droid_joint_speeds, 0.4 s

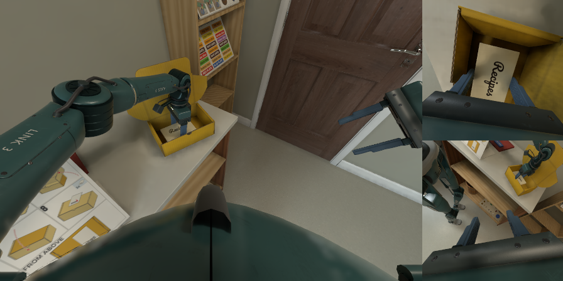R joints 86 95 -84 115 -47 70 -102, 356 -306 274, 12 71 -69, 88 25 41, 60. L joints 81 4 -110 34 -82 79 -26, 593 133 47, -9 14 -99, 84 54 0, 75. Torso joints 492. Base. Head 0 50. Camera 107 0 555, 64 0 -77, 0 -100 0

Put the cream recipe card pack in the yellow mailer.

[0.00, 0.00, 0.00, 0.00, 0.00, 0.00, 0.00, 0.46, -0.17, -0.17, 0.00, -0.39, 0.00, -0.06, -0.18, 0.21, 0.000, 0.000, 0.000, 0.000, 0.00, 0.00]
